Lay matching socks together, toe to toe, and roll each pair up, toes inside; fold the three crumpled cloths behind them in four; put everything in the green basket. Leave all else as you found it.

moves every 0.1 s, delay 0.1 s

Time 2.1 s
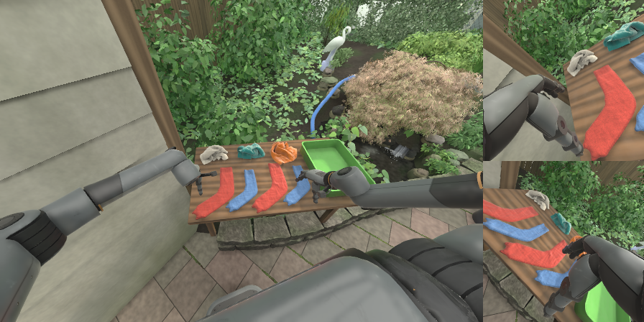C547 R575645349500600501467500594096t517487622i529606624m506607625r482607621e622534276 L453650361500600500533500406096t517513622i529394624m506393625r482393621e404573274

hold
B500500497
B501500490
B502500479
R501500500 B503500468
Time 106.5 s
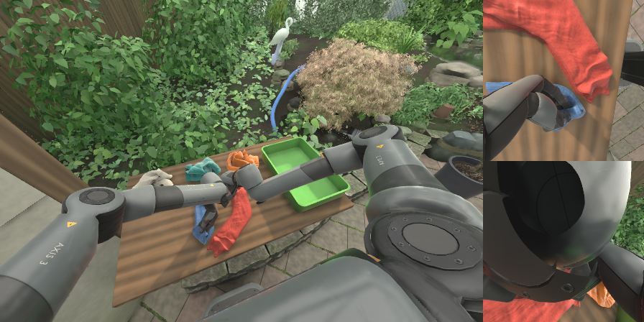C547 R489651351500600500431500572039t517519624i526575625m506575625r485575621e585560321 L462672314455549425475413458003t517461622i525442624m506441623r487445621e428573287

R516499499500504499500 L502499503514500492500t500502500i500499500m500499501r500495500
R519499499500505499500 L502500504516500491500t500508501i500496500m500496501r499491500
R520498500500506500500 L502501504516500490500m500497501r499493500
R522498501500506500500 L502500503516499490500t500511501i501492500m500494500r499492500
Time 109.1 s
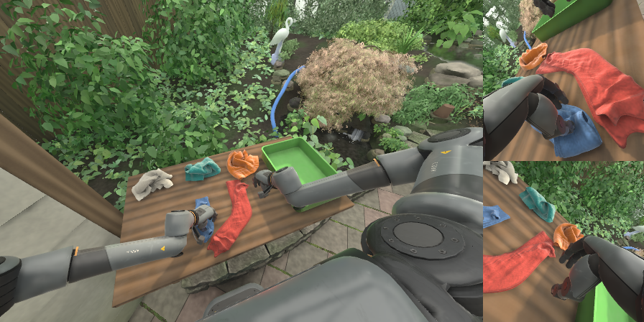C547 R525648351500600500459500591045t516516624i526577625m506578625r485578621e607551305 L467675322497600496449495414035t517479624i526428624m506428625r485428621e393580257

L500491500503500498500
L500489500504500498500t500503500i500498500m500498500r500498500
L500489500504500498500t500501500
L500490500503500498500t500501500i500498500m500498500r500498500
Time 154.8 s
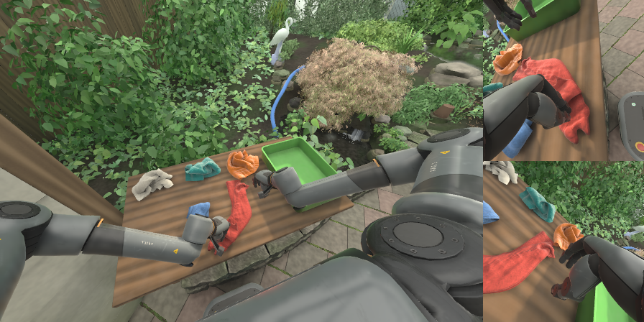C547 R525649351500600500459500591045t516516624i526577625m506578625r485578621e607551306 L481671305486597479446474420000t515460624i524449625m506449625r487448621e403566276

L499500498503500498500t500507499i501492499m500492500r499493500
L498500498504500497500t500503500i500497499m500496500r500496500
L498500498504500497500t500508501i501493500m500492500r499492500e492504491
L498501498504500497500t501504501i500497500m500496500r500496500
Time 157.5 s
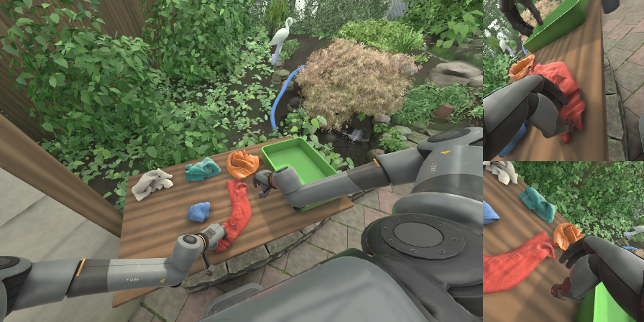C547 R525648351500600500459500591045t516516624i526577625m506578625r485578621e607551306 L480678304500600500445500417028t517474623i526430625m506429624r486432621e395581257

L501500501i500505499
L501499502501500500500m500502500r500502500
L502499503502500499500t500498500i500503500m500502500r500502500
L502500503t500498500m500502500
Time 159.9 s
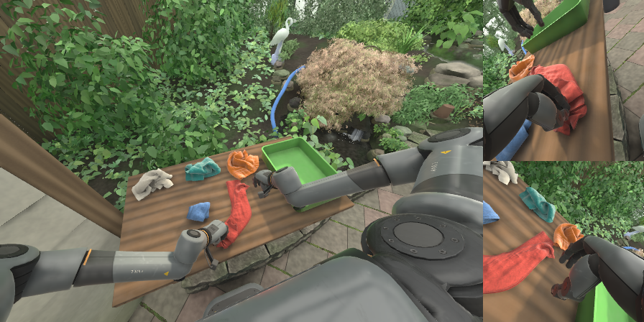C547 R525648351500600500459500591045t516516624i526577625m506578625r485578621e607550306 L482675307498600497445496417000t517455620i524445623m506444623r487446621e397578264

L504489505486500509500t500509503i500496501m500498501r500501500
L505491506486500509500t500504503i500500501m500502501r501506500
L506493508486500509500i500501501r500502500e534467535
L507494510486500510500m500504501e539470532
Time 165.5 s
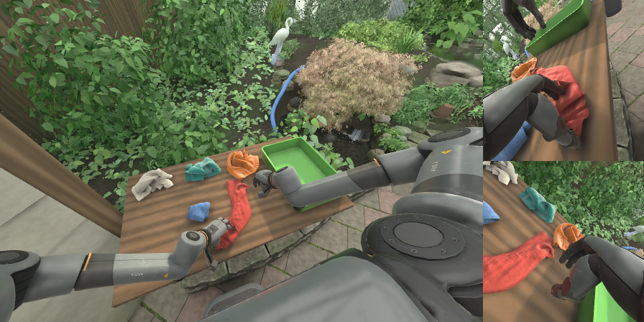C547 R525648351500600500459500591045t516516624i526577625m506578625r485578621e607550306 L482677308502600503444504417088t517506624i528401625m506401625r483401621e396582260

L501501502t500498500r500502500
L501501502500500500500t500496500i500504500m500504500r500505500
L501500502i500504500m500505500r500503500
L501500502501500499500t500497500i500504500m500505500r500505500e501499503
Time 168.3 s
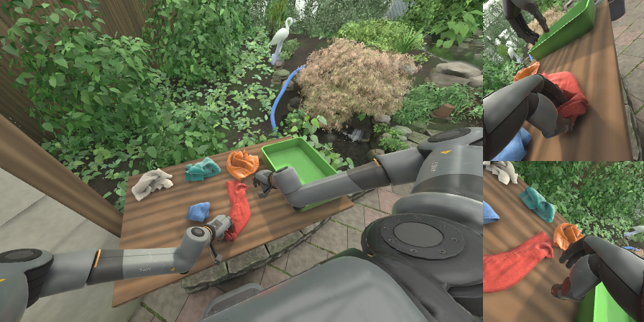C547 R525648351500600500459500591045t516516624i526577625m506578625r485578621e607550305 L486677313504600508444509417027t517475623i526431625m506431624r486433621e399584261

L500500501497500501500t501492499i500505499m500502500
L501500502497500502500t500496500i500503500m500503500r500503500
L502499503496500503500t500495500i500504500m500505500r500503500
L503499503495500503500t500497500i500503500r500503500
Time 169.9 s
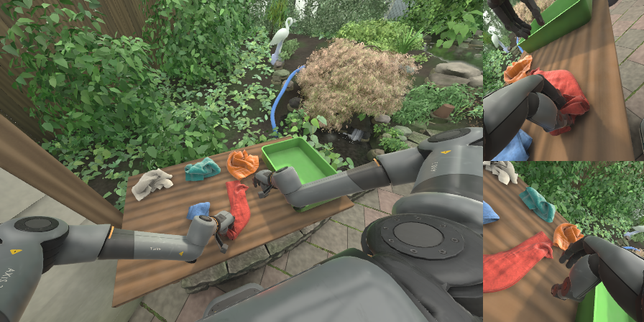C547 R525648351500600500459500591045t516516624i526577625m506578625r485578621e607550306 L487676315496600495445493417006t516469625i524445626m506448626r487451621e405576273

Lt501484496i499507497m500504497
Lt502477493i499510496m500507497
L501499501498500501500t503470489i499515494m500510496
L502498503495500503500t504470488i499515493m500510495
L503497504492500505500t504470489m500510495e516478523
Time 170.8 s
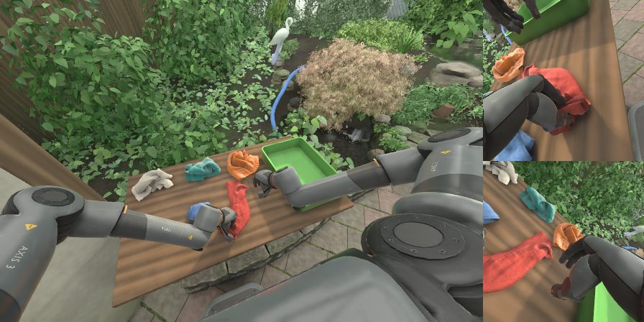C547 R525648351500600500459500591045t516516624i526577625m506578625r485578621e607550305 L488675317486597480446476419004t516467625i524446625m506447626r487451622e415565284

L504493506488500508500
L504494505489500507500
L503495503491500506500e528486510
L502497502494500504500
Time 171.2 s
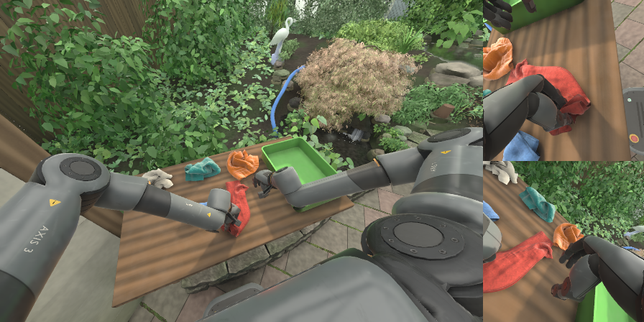C547 R525648351500600500459500591045t516516624i526577625m506578625r485578621e607550305 L489672319475590463450456426004t516467625i524446625m506447626r487451622e429554293

hold
Li499515494
hold
L500500499
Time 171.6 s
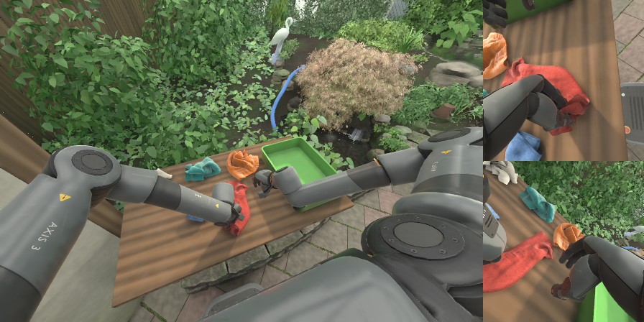C547 R525648351500600500459500591045t516516624i526577625m506578625r485578621e607550305 L490671320472587459452450428004t516467625i524446625m506447626r487451622e434552294

hold
Li499516493
R502499500
R511497501500501500500 L500499501498500501500
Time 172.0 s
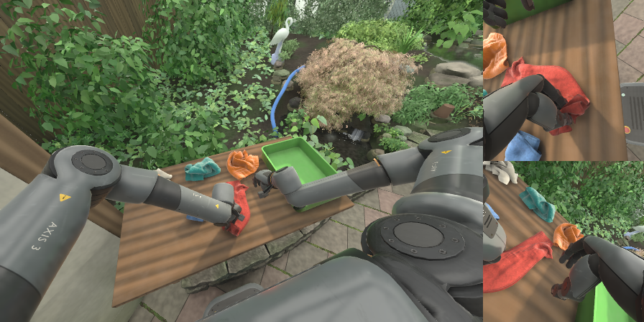C547 R525648351500600500459500591045t516516624i526577625m506578625r485578621e607550305 L490671319472587459452450428004t516467625i524446625m506447626r487451622e434552294

R522494503 L501499503496500502500e504504500
R532492505500502500500 L503498504496500504500e505509500
R540490506500503500500 L504498504495500504500e507509500
R544489507500503500500 L504498505494500504500e511510501
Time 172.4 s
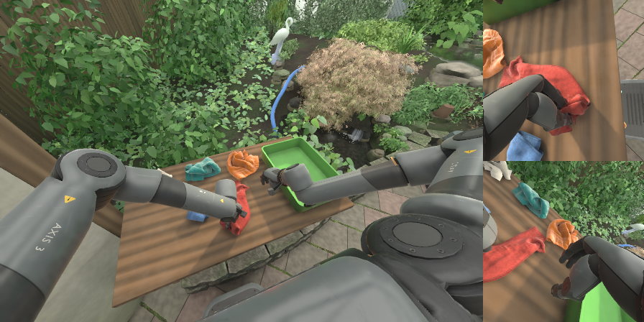C547 R536645353500600500461500592045t516516624i526577625m506578625r485578621e611545301 L491670321469583454454445431004t516467625i524447625m506447626r487451622e435554294

R545488507500503500500 L504499506493500504500e513509500
R545489507500503500500 L504499506493500505500e516510500
R542490507500502500500 L505499506493500505500e519510500
R536491506500502500500 L505501506493500505500
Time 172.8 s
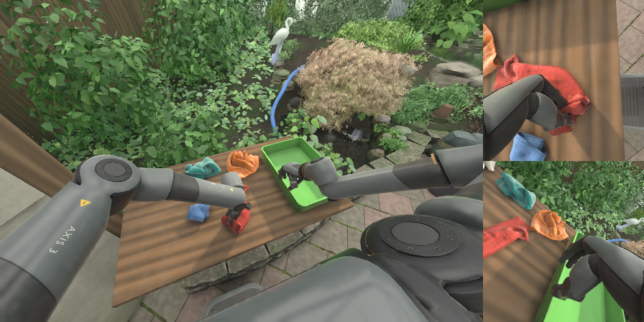C547 R555640356500600500465500594045t516516624i526577625m506578625r485578621e616535290 L492669323464576446458435437004t516467625i524447625m506447626r487451622e441558294

R527493504500502500500 L505502508492500505500
R515496502 L505503509492500506500
L506504509492500506500e532530489
L506504508492500505500e536533484
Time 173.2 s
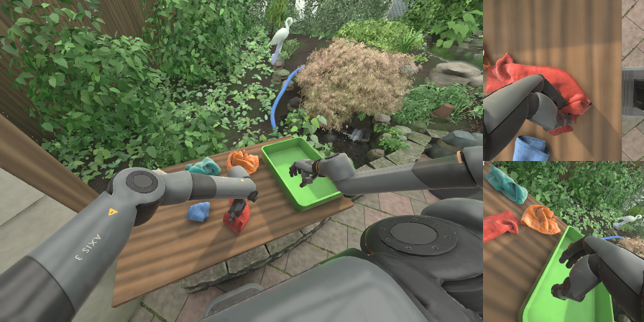C547 R565638357500600500466500594045t516516624i526577625m506578625r485578621e618530285 L494670326458566438464425445004t516467625i524447625m506448626r487451622e451565293

L503503505493500504500
L501501502
hold
hold
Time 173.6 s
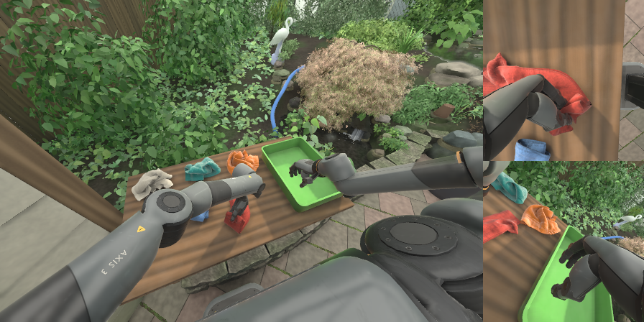C547 R565638357500600500467500594045t516516624i526577625m506578625r485578621e617530285 L496671328455559433467419452004t516467625i524447625m506448625r487451622e464575287

hold
hold
hold
L500500501503500499500
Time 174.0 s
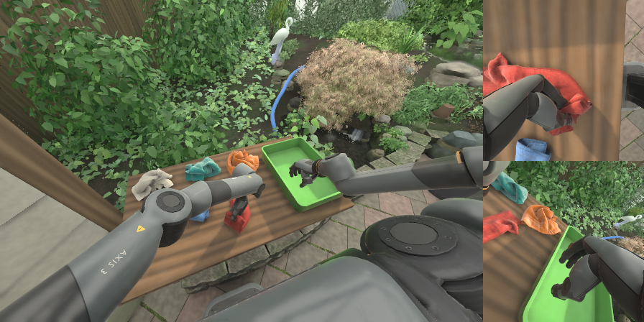C547 R565638357500600500467500594045t516516624i526577625m506578625r485578621e618530285 L496671328455559433467419451004t516467625i524447625m506448625r487451622e464575287

L500500501505500497500t503474491i499512495m500508496r500500499e476494507
L499500500507500495500t502487496i500503498m500500498r499494500e467496507
L500500500509500494500t501493498i500499499m500498499
L500500501510500493500t501500499i501492500m500492499r499492500e466495504
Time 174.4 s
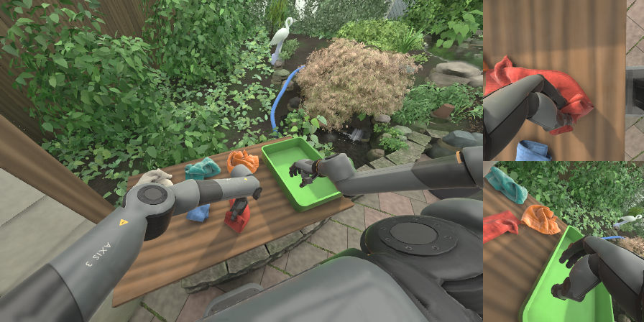C547 R565638357500600500466500594045t516516624i526577625m506578625r485578621e618530285 L496671328458567438463425445005t516467625i524445625m506446625r487449621e455573289

L500500501510499493500t501497498i500498499m500497499
L501500501511499492500t501502499i501493499m500493499r499492500
L501500501512500492500t500501499i500497499m500497500r500496500
L500501501512500492500t500507499i501491499m500493500r499492500
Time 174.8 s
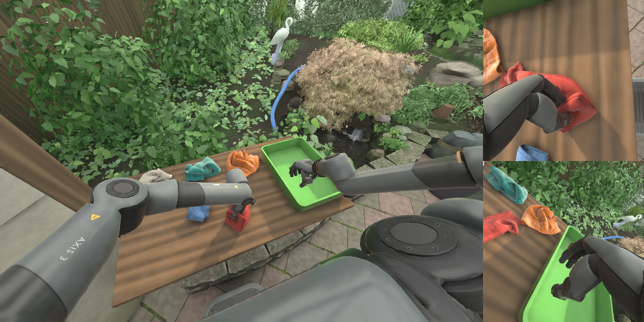C547 R565638357500600500467500594045t516516624i526577625m506578625r485578621e618530285 L497671329467580450456440433011t517466623i525439624m506439624r486440621e441570291

L499501501512500492500t500504500i500497500m500498500r500496500
R500500500 L499501501512500492500t500507501i500495501m500495500r499493500
L500500501513500491500m500496500
L501500501515500490500t500504500i500497500m500496500r500496500
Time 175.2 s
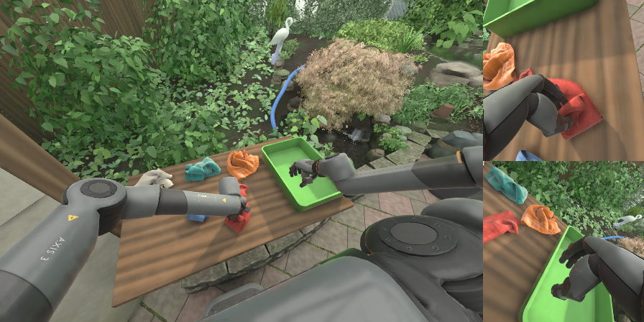C547 R565638357500600500467500594045t516516624i526577625m506578625r485578621e618530285 L497672330477591466449459424023t517473624i525433624m506434624r486434621e431569289

L500501500515500490500t500502500i500499500
L500501500515500490500t500503500i500498500m500498500r500497500
L500501501514500490500i500498500m500498500
L500501501512500492500t500503500i500497500m500497500r500497500
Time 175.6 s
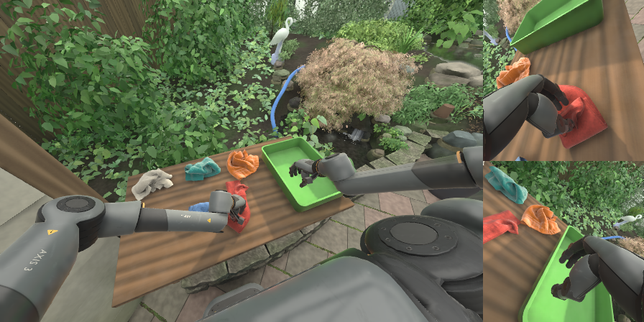C547 R565638357500600500467500594045t516516624i526577625m506578625r485578621e618530285 L498672331492599488445485418029t517476624i526431625m506430624r485430621e420574283

L500501502509500494500
L501502502507500496500t500502500
L500503502505500497500i500499500m500499500r500499500
L500503501503500498500i500499500m500499500
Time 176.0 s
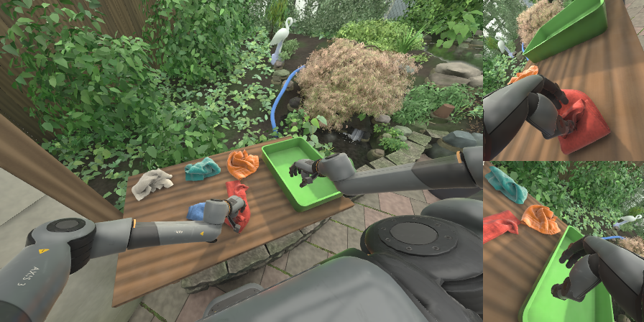C547 R565638357500600500467500594045t516516624i526577625m506578625r485578621e618530285 L499673332500600500444500417034t517479624i526428625m506428624r485428621e414583275

L500502501502500498500
hold
hold
L500500501
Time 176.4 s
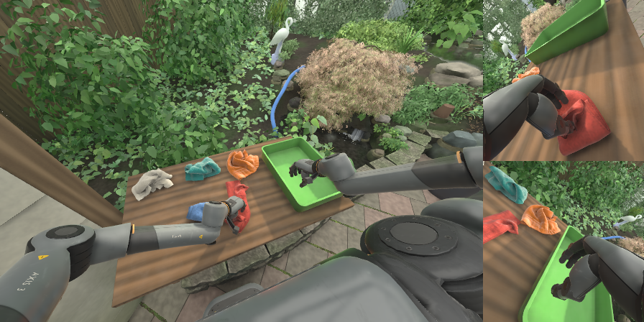C547 R565638357500600500467500594045t516516624i526577625m506578625r485578621e618530285 L499674333502600503444503417036t517479624i526427625m506427625r485427621e413586273

Lt500501500
Li500499500m500499500r500499500
L500497499502500500500t500501500
L500493499503500499500t500502500i500499500m500499500r500499500
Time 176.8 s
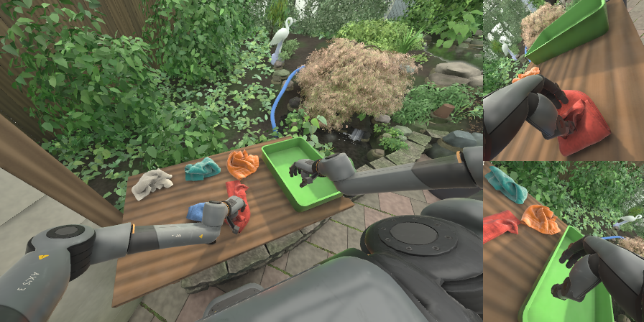C547 R565638357500600500467500594045t516516624i526577625m506578625r485578621e618530285 L499673333502600503444504417037t517480624i526427625m506427625r485427621e413586273

L499490499503500498500r500499500
L499488500504500497500i500499500m500499500r500499500e492499494
L500488499505500497500r500499500
L499489499504500497500
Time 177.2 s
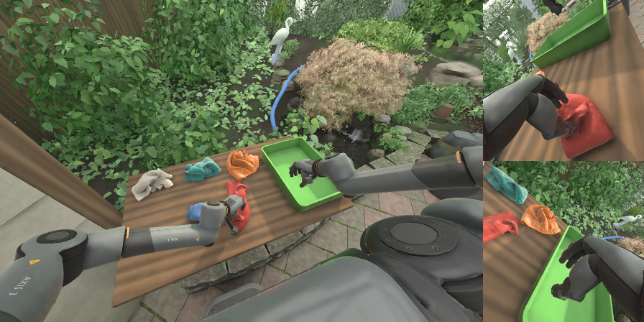C547 R565638357500600500466500594045t516516624i526577625m506578625r485578621e618530285 L499669333506599509445510417039t517481624i526426625m506426625r485426621e411586270

L497491497503500497500
L496494494503500498500
L493496489503500499500
L490497485502500499500
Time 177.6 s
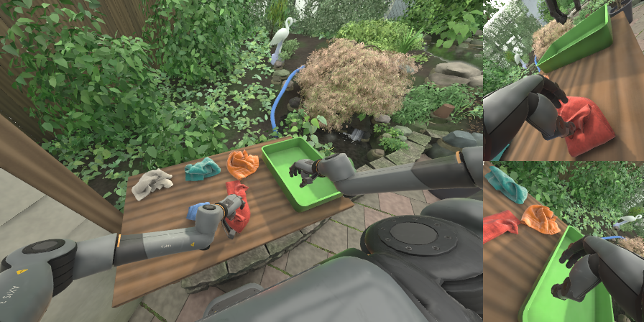C547 R565638357500600500466500594045t516516624i526577625m506578625r485578621e618530285 L498666331509599514445516418040t517482624i526425625m506425625r485425621e407587266

L488497483502500498500
L488498482
L490499484501500499500
L492499487501500499500
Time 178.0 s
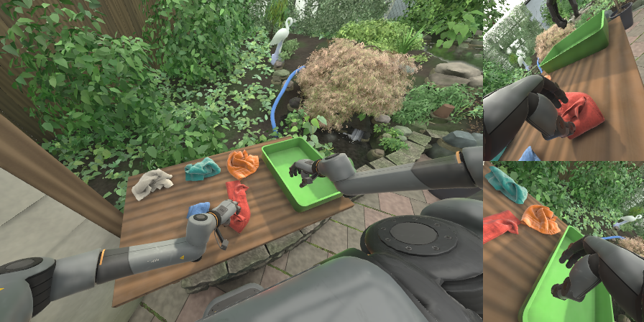C547 R565638357500600500467500594045t516516624i526577625m506578625r485578621e618530285 L493664324511598516445520418040t517482624i526425625m506425625r485425621e401589258

L495499492
hold
hold
L504502504498500502500t500501500i500499500m500499500r500499500
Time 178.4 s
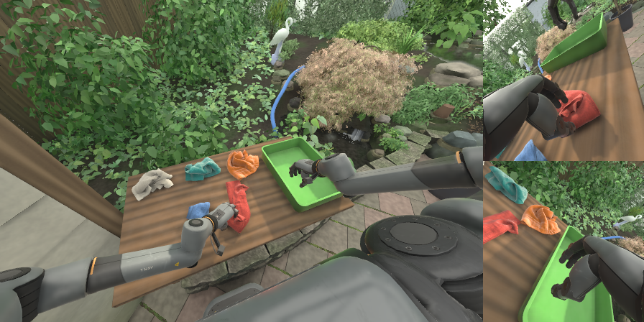C547 R565638357500600500467500594045t516516624i526577625m506578625r485578621e618530285 L491664321512598517446521419040t517482624i526425625m506425625r485425621e398589254

L508504508495500503500i500498500m500498500r500498500e509491524
L511505511493500505500
L512505512492500506500t500502500i500498500m500498500r500498500
L513505512491500506500m500499500
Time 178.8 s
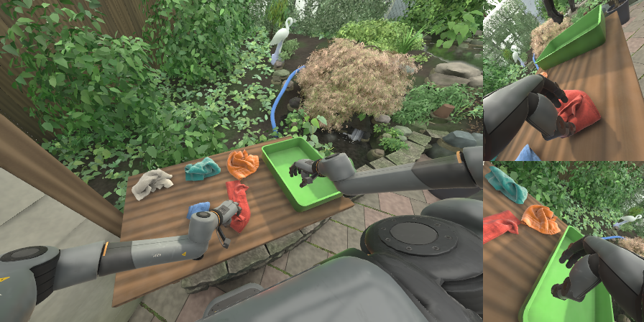C547 R565638357500600500467500594045t516516624i526577625m506578625r485578621e618530285 L494666324506599509445511417042t516482624i526424625m506423625r485423621e402586262

L512506511492500506500t500502500m500499500
L509506509494500504500i500499500r500499500
L506506506496500503500
L503507503
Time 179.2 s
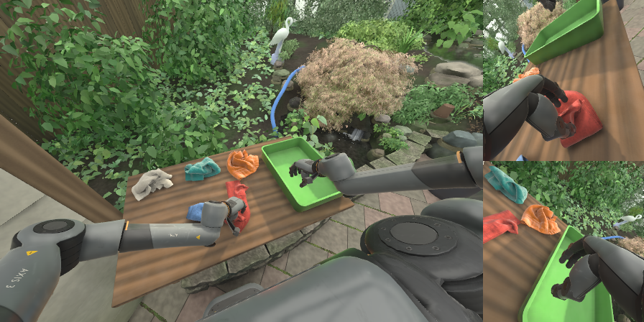C547 R565638357500600500467500594045t516516624i526577625m506578625r485578621e617530285 L498669328499600499444498417045t516484624i526423625m506422625r485422621e410581274

L501507501499500501500
L500508500
L500508500
L500508499e502503499
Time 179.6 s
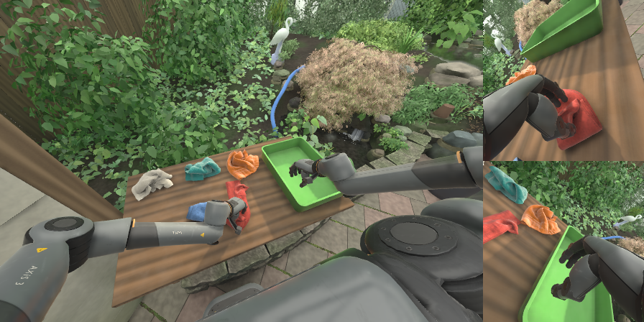C547 R565638357500600500467500594045t516516624i526577625m506578625r485578621e618530285 L499672329497600497444496417046t516484624i526422625m506422625r485422621e414582275

L500507499e502502499
L500506500e502503499
L500505500
hold
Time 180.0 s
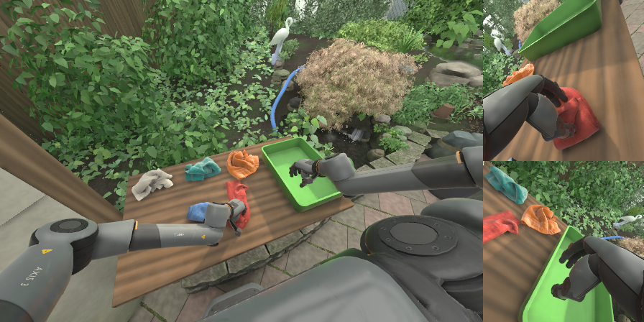C547 R565638357500600500467500594045t516516624i526577625m506578625r485578621e618530285 L499675329497600497444496417046t516484624i526422625m506422625r485422621e415583275

Lt501500500
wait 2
Lt500498500i500501500r500504500
Lt500494500i500503500m500502500r501506500
L500501501t500498500i500502500r500502500
L500501501499500500500t500498500m500501500r500504500
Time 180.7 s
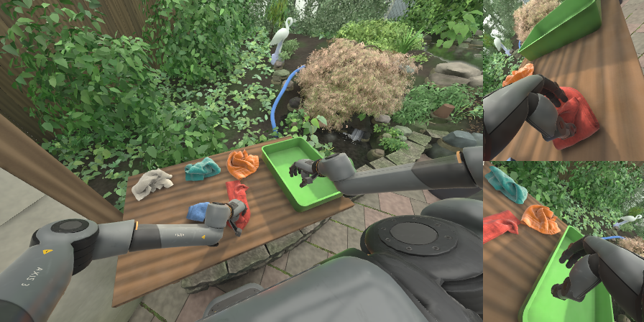C547 R565638357500600500467500594045t516516624i526577625m506578625r485578621e618530285 L499675329497600497444496417044t517484624i526423625m506423625r485425621e415584275

Lt500493499i500504500m500503500r500503500
L500500501499500501500t500495500i500505500m500505500r500505500
Lm500505500
Lt500496500i500505500m500505500r500504500
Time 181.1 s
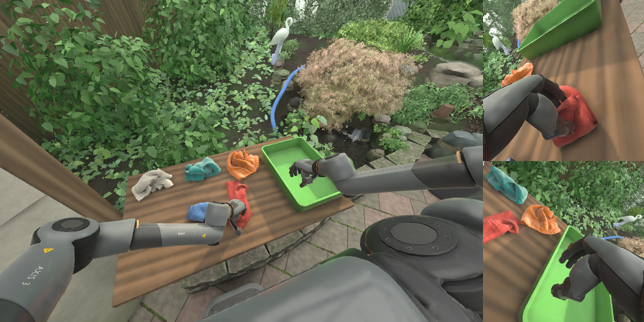C547 R565638357500600500467500594045t516516624i526577625m506578625r485578621e618530285 L499675329497600495445494417036t517479623i526427625m506426625r485429621e415583276

L501500500499500501500t500496500i500505500m500505500
L501500501t500495500i500505500m500505500r500504500
L501501501499500500500t500495500i500505500m500505500
L500501500499500500500t500495500i500505500m500505500r500505500
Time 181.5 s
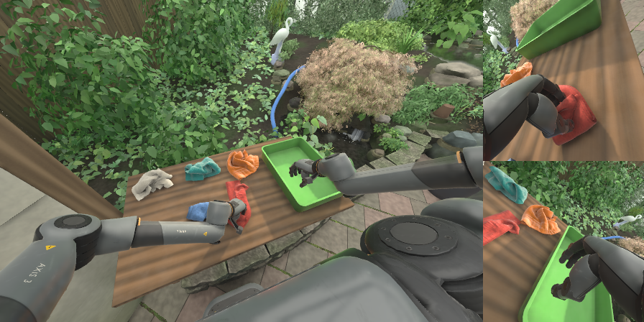C547 R565638357500600500467500594045t516516624i526577625m506578625r485578621e618530285 L499675329496600494445493417027t517476624i525433625m506432625r486433621e416582277

L500500500499500501500t500495500m500504500
L500500500499500501500t500494500i500505500m500505500r500505500
L500501501t500494500
L500501501499500500500t501496499m500501500r500505500
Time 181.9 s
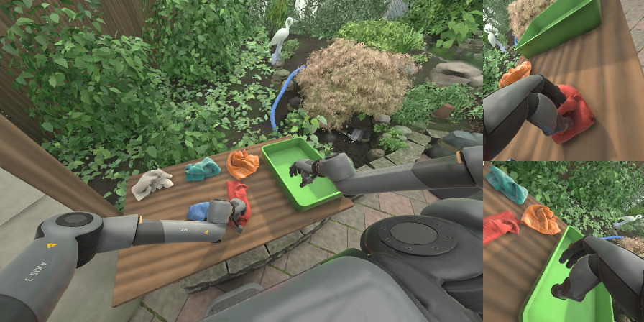C547 R565638357500600500467500594045t516516624i526577625m506578625r485578621e618530285 L500675329495600493445491417018t516472624i525437625m506437625r486438621e417581278

Lt501490497i500505498m500503499r501506500
Lt500493500i499506500m500506500
L501501500500500501500t500495500m500505500r501506500
L501500500m500505500r501506499
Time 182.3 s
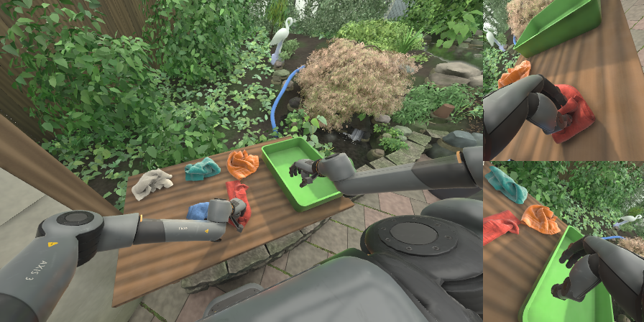C547 R565638357500600500467500594045t516516624i526577625m506578625r485578621e618530285 L499675329495600492445490417008t517466623i525441624m506441625r487444621e417581278

L500500500t500493499i499508499m500506499r501506499
Lt500498499i499508499m500507499r500505499
Li499509498m500507499
Li500504499m500507499r500502500
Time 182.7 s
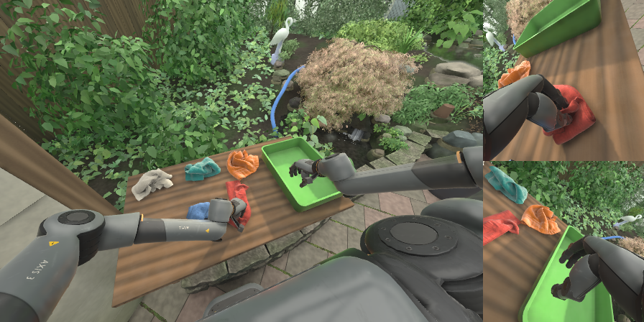C547 R565638357500600500467500594045t516516624i526577625m506578625r485578621e618530285 L500675330494599492445490417005t516467625i524445626m506445626r487450621e418581279

Lt501492498i500505498m500502498
Lt502486497i499507498m500502498
Lt502481495i499510496m500504497
Lt502478493i499512495m500506497
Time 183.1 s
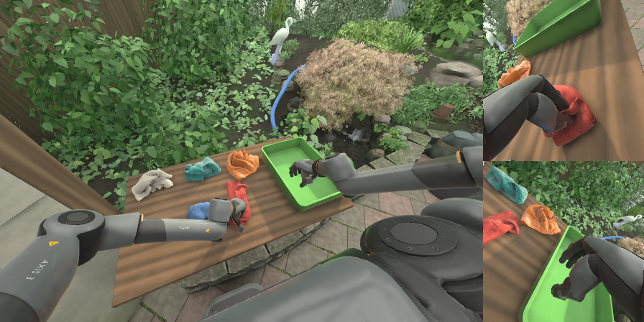C547 R565638357500600500467500594045t516516624i526577625m506578625r485578621e618530285 L500675330494599492445490417005t516468624i524447626m506447625r487452621e418581279

hold
L499498499501500499500
L498495497502500498500
L497492496504500497500
L496490495505500497500
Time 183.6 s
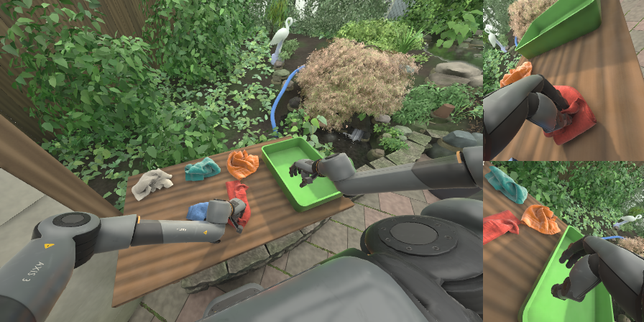C547 R565638357500600500467500594045t516516624i526577625m506578625r485578621e618530285 L499674329496600494445492417004t516467624i524447625m506446625r487452621e416581277

L495490494505500497500
L496490493505501496500
L495491492506500496500
L494493493506500496500
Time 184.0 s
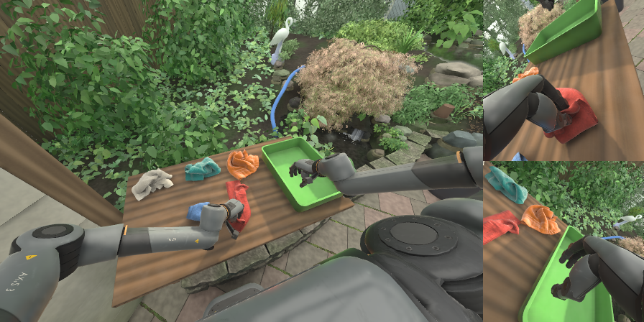C547 R565638357500600500467500594045t516516624i526577625m506578625r485578621e618530285 L497669326501600502444502417004t516467624i524447625m506446625r487452621e410583272

L494496491506500496500e487506483
L493497489506500496500e487507480
L491498487506500496500
L490499485506500496500
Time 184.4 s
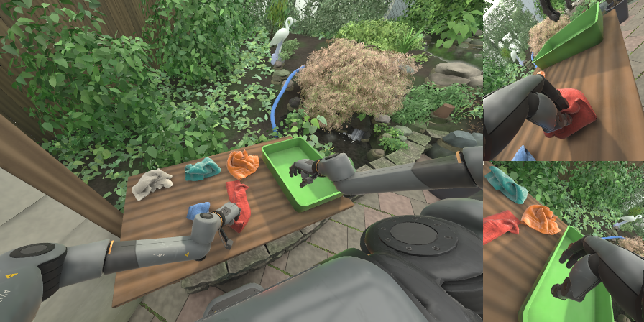C547 R565638357500600500466500594045t516516624i526577625m506578625r485578621e618530285 L495667322507599511445513418004t516467624i524447625m506446626r487452621e404586264

L489500484506500496500
L490499485506500495500
L491499488506500496500
L493500490505500497500
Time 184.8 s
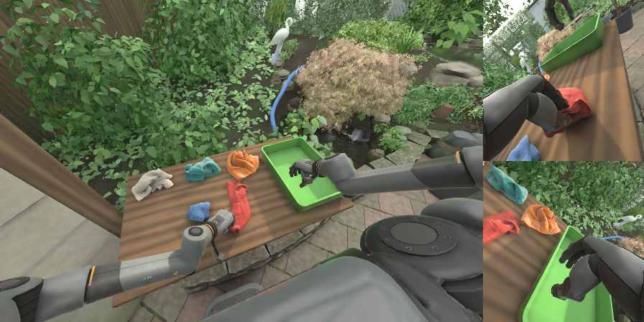C547 R565638357500600500467500594045t516516624i526577625m506578625r485578621e618530285 L491667316513597520446524419004t516466624i524447626m506446626r487452621e398591251

L497500494
L499500498
hold
hold
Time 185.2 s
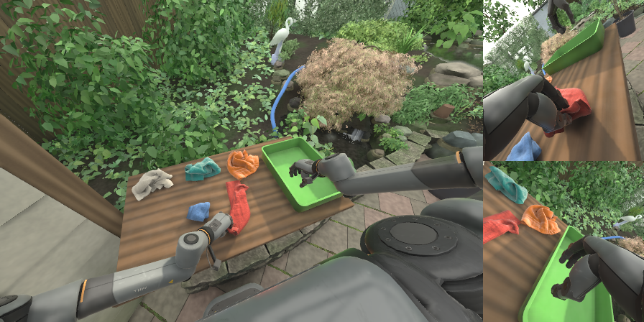C547 R565638357500600500467500594045t516516624i526577625m506578625r485578621e618530285 L489667314515596523447528420004t516466624i524446626m506446626r487452621e397594244

hold
L497502496
L495504492
L493506490
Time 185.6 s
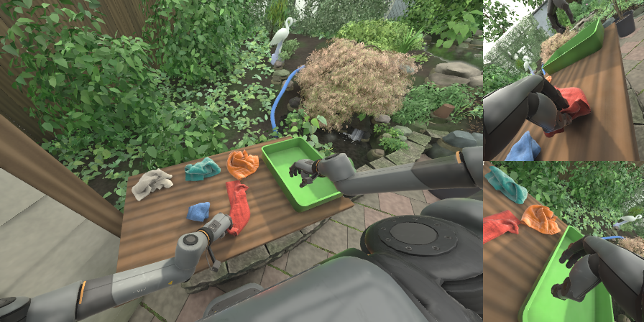C547 R565638357500600500467500594045t516516624i526577625m506578625r485578621e618530285 L489667313515596523446527420004t516466624i524446626m506446626r487452621e396594243

L491507488
L490508487499500501500
L491507486
L492507487e495499489
